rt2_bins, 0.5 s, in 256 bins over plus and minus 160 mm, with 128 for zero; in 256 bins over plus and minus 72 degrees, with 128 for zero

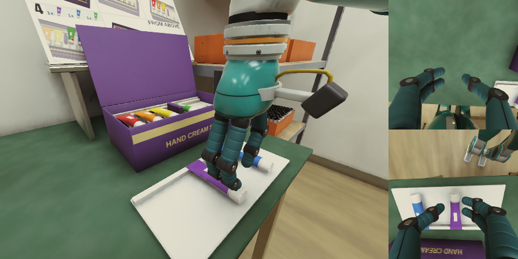R 334 -178 66, 3 -5 -100, -32 95 -6, 32, tips 0 -25 145, 12 24 147, -12 24 147. L 419 183 145, -1 0 -100, 32 -95 0, 31, tips 0 25 145, 12 -24 146, -12 -24 146. Base. Head -25 25. Camera 191 -39 214, 82 -38 -42, -42 -91 0

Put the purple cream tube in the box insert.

0 129 130 100 128 129 128 193 128 129 128 128 127 128 128 127 128 128 128 128 128 128 128 191 128 128 128 128 128 128 128 128 128 128 128 128 128 128
